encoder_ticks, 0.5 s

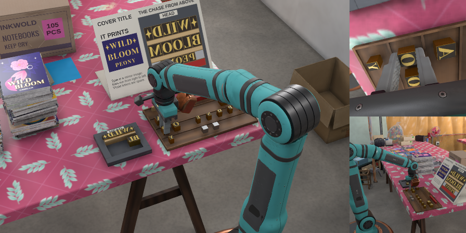R joints -14 -11 126 0 64 103, 499 108 33, 0 0 -100, 100 2 0, 25. Camera -857 647 1378, 69 -29 -66, -40 -92 -1
1891,1926,3484,2049,2780,3217,25

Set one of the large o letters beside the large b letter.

1891,1919,3466,2049,2806,3217,20
